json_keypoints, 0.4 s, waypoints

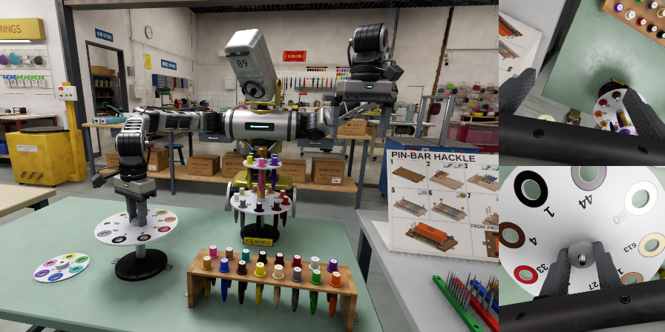R 567 -268 142, 0 0 -100, -37 -93 0, 29. L 490 290 395, 1 0 -100, 23 -97 0, 110. Base. Camera 1170 133 477, -95 -15 -26, -16 99 2
{"right": {"points": [567.0, -267.8, 262.3, 576.1, -244.9, 142.3, 557.7, -290.6, 142.3]}, "left": {"points": [489.0, 289.7, 514.8, 504.6, 226.7, 394.8, 474.6, 353.2, 394.9]}, "base": [0.0, 0.0, 0.000]}

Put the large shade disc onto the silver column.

{"right": {"points": [567.5, -267.9, 262.3, 579.6, -236.0, 142.3, 554.2, -299.4, 142.3]}, "left": {"points": [489.5, 289.6, 514.8, 504.4, 226.7, 394.7, 474.8, 353.3, 395.0]}, "base": [-0.1, 0.0, 0.000]}
